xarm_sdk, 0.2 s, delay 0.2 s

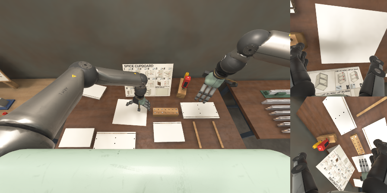R 505 -348 364, 25 -8 -97, -87 43 -26, 126, tips 0 -92 134, 23 90 136, 0 90 136, -23 90 136. L 513 53 97, 1 11 -99, 8 99 11, 126, tips 0 91 135, 23 -89 137, 0 -89 137, -23 -89 137. Base. Head 0 57. Camera 126 -2 854, 54 0 -84, 0 -100 0
right.set_servo_cartesian([504.8, -348.2, 363.9, -165.2, 2.4, -115.8])
right.set_gripper_position(850)
right.move_thumb(0.0, -92.1, 134.3)
right.move_index(23.0, 90.1, 136.1)
right.move_middle(0.0, 90.4, 135.9)
right.move_ring(-23.0, 90.1, 136.1)
left.set_servo_cartesian([513.4, 52.5, 97.2, 173.8, -0.1, 175.6])
left.set_gripper_position(850)
left.move_thumb(0.0, 90.6, 135.3)
left.move_index(23.0, -88.8, 137.1)
left.move_middle(0.0, -88.8, 137.1)
left.move_ring(-23.0, -88.8, 137.1)
base.move(0.0, 0.0, 0.0)
head.move(0.0, 57.3)

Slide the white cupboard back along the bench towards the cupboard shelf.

right.set_servo_cartesian([504.6, -348.1, 363.7, -165.2, 2.4, -116.0])
right.move_thumb(0.0, -92.6, 133.5)
right.move_index(23.0, 90.7, 136.0)
right.move_middle(0.0, 89.9, 136.2)
right.move_ring(-23.0, 90.6, 135.5)
left.set_servo_cartesian([519.9, 53.0, 40.6, 174.2, 0.0, 176.2])
left.move_thumb(0.0, 90.4, 134.7)
left.move_index(23.0, -89.0, 137.4)
left.move_middle(0.0, -89.0, 137.5)
left.move_ring(-23.0, -89.0, 137.5)
base.move(0.0, 0.2, 0.0)
